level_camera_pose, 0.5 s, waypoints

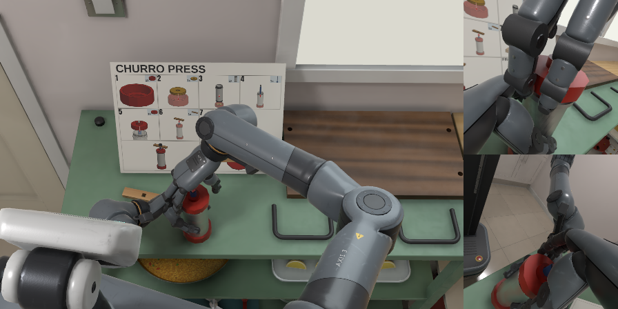R -76 1055 581, 0 100 0, -89 0 -45, 80, tips 16 -2 124, 28 95 125, 6 95 125, -13 40 66. L -73 1148 580, 76 62 -20, -26 0 -97, 46, tips 16 -15 123, 26 -75 124, 6 -80 125, -14 -43 56. Base. Camera 1223, 0 84 55, 100 0 0
R481764395500600500411500455080t500500500i500500500m500500500r500500500 L482787395576562480474500403046t500500500i500500500m500500500r500500500 B500500500

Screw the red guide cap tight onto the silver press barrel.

R481764395500600500460500408080i500499500 L482787395576562480474500403031t502479496i501508498m498513497r500501501
